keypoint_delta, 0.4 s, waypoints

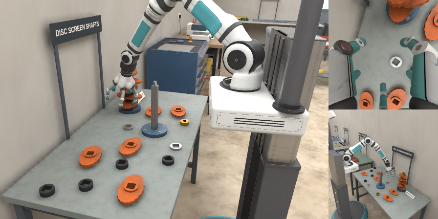R -216 531 1335, -25 93 26, 63 36 -68, 125, tips 0 -71 147, 67 -22 147, 41 57 147, -41 57 147, -67 -22 147. Base. Camera 703, 1 41 91, 100 -2 0

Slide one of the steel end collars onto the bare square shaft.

R501603507498498502504501496t500500500i501500499m500501499r500501499l500500499
